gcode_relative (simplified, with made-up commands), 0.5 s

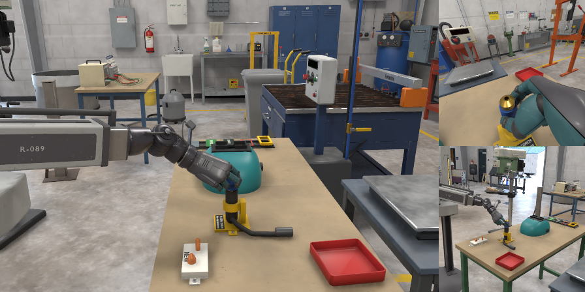R 573 441 138, 33 62 -71, 88 -47 0, 28, tips 17 26 122, 25 68 123, 7 69 123, -8 28 66, -17 30 58. Camera 731 -547 553, -18 94 -30, 98 19 -1

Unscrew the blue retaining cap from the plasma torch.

G91 G1 X1.3 Y0.5 Z0.1 A-0.1 B0.2 C20.3 S12.5
M100 (ring) 0.1 0.6 -1.1
M100 (little) 0.6 0.8 -1.1
